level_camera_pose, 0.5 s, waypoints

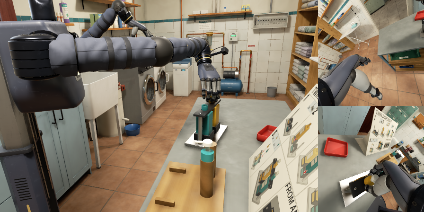R 202 271 867, 0 100 0, 18 0 -98, 25, tips 15 27 125, 21 67 125, 4 67 125, -13 63 122, -28 65 109. L -101 79 1292, 0 100 0, -98 0 -21, 96, tips 15 12 123, 21 -106 124, 4 -106 125, -13 -107 122, -28 -104 102. Base. Camera 425, -2 32 95, 100 5 0
R551568467500600500518500402025t500500500i500500500m500500500r500500500l500500500 L475520573500600500402500479096t500500500i500500500m500500500r500500500l500500500 B500500500

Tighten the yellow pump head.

R550568467500600501523501403034t499495500i500506500m500505500r500505500l500505500
